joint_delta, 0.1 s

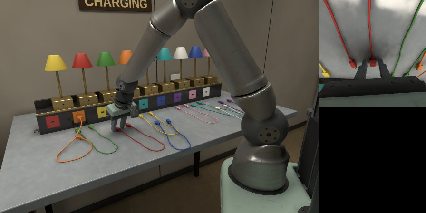R joints -2 25 -19 115 0 17 19, 560 -157 18, 36 -22 -91, 53 85 0, 31. Torso joints 384. Base. Camera 177 584 377, 24 -92 -32, -97 -25 -3

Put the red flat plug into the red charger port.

R500499500500500501500469 B500500500
